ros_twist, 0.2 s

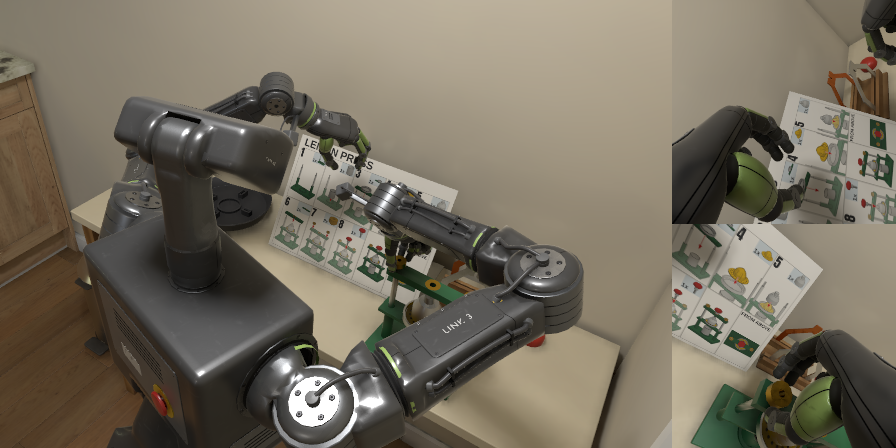R 469 20 240, 0 0 -100, 99 17 0, 31, tips 14 24 124, 24 70 126, 6 70 125, -10 41 62, -22 40 56. L 522 238 334, 31 1 -95, -73 64 -23, 34, tips 14 -22 124, 24 -71 125, 6 -71 125, -10 -40 66, -21 -39 60. Base. Camera -222 -473 977, 56 55 -62, 73 -68 7

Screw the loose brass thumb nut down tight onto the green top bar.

right_twist: {linear: {x: 0.000, y: 0.001, z: -0.002}, angular: {x: -0.02, y: 0.00, z: 1.82}}
right_gripper: {position: 0.031}
right_thumb: {thumb_x: 0.000, thumb_y: 0.000, thumb_z: 0.000}
right_index: {index_x: 0.000, index_y: 0.000, index_z: 0.000}
right_middle: {middle_x: 0.000, middle_y: 0.000, middle_z: 0.000}
right_ring: {ring_x: 0.000, ring_y: 0.000, ring_z: 0.005}
right_little: {little_x: -0.005, little_y: 0.004, little_z: 0.002}
left_twist: {linear: {x: 0.000, y: 0.000, z: 0.000}, angular: {x: 0.00, y: 0.00, z: 0.00}}
left_gripper: {position: 0.034}
left_thumb: {thumb_x: 0.000, thumb_y: 0.000, thumb_z: 0.000}
left_index: {index_x: 0.000, index_y: 0.000, index_z: 0.000}
left_middle: {middle_x: 0.000, middle_y: 0.000, middle_z: 0.000}
left_ring: {ring_x: 0.000, ring_y: 0.000, ring_z: 0.000}
left_little: {little_x: 0.000, little_y: 0.000, little_z: 0.000}
cmd_vel: {linear: {x: 0.000, y: 0.000}, angular: {z: 0.00}}
